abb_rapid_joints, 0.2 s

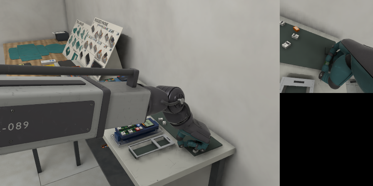R joints 5 76 94 -15 -44 42, 710 -64 3, 4 16 -99, 82 -58 -6, 0, tips 18 35 104, 21 58 103, 6 34 83, -8 30 75, -17 31 66. Torso joints 698. Base. Camera 176 -379 479, 63 64 -43, 72 -70 1
MoveAbsJ [4.6,75.6,94.0,-14.7,-43.6,41.6], vmax, fine, tool0;
g_MoveTo 0.0;
Set_thumb [18.3,34.6,103.8];
Set_index [20.8,58.1,102.6];
Set_middle [6.3,34.4,82.5];
Set_ring [-8.5,30.2,74.6];
Set_little [-17.2,31.3,65.8];
Set_torso [697.6];
Set_base [0.0,0.0,0.0];

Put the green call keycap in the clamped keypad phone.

MoveAbsJ [4.6,75.9,92.5,-14.7,-43.9,41.6], vmax, fine, tool0;
Set_thumb [18.3,44.1,98.4];
Set_index [20.4,50.0,99.1];
Set_middle [6.3,32.9,78.4];
Set_ring [-8.5,29.4,71.4];
Set_little [-15.7,30.8,61.8];
Set_base [-0.2,0.0,0.0];
